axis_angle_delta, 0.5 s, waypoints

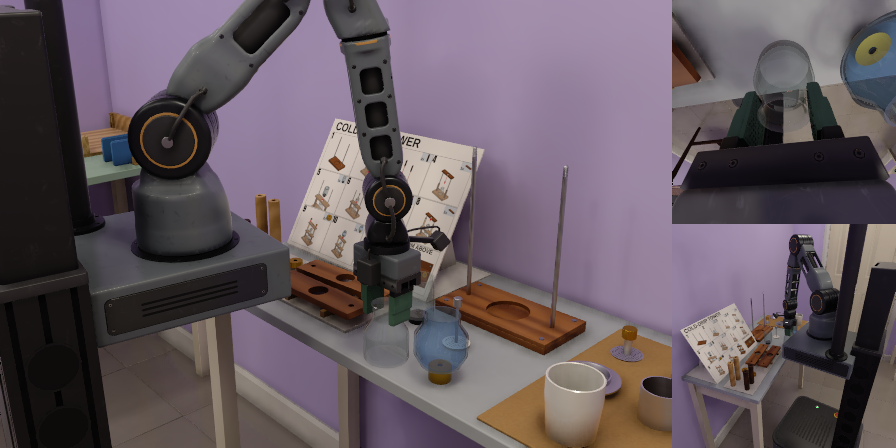R 321 -145 85, 0 0 -100, 16 -99 0, 47. Base. Camera -277 -985 588, 49 81 -33, 85 -52 -2

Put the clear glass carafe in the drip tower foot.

position: 1.1 -0.1 5.8; rotation: 0.33 0.57 0.75 0.2; gripper: 3.7
base: 0.0 0.0 0.0
